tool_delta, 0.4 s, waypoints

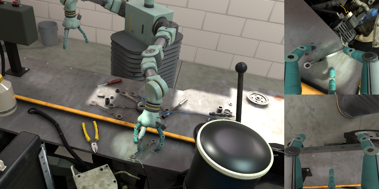R -348 676 1376, 0 100 0, 65 0 -76, 142, tips 0 -82 147, 71 41 147, -71 41 147. L 75 786 708, -13 90 -43, -43 -44 -79, 91, tips 0 43 145, 52 -38 147, -48 -25 147. Camera 796, 5 60 80, 100 -9 0

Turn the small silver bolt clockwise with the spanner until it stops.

R499501500 L505501491505518520487t500499500i486515499m505491500
